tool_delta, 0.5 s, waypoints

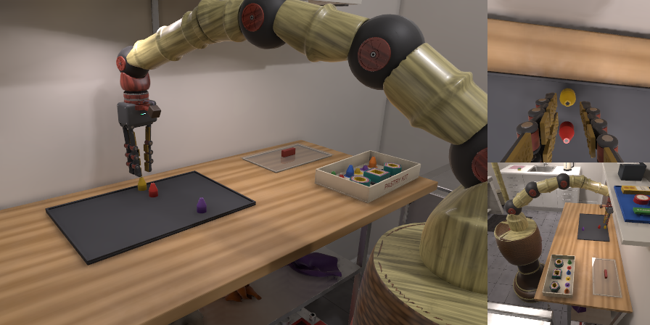R -274 371 1004, 0 100 0, 66 0 75, 28. Base. Camera 446, 1 33 94, 100 -2 0

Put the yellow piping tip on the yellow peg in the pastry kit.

R501499534500501500500 B500500500
